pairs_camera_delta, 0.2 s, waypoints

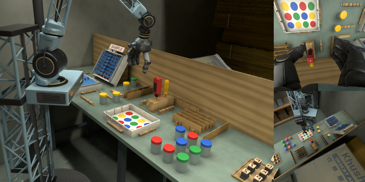R 14 -152 1374, -14 86 50, -56 -48 68, 89, tips 0 -57 176, 30 55 179, 0 55 178, -30 55 178. Base. Camera 672, 6 -93 -37

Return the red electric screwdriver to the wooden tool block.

done
